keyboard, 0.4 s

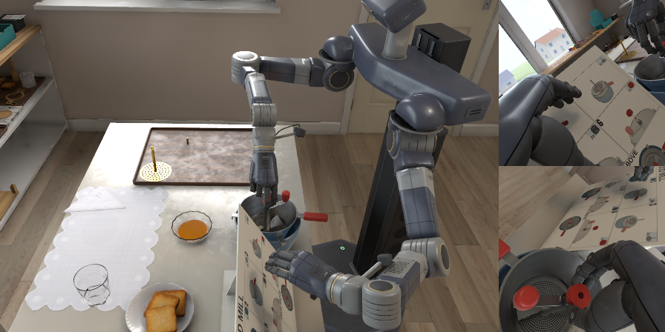R 69 813 917, -1 100 1, 4 1 -100, 23, tips 15 28 124, 24 65 125, 7 68 125, -10 40 61, -21 40 55. L 116 771 610, -29 87 41, 70 48 -52, 96, tips 15 12 123, 21 -106 124, 4 -106 125, -13 -107 122, -28 -104 102. Base. Camera 992, 1 61 80, 100 -2 0

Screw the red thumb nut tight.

R> d1 s1 e35 x15 ring 0 0 -1 little 0 0 -1
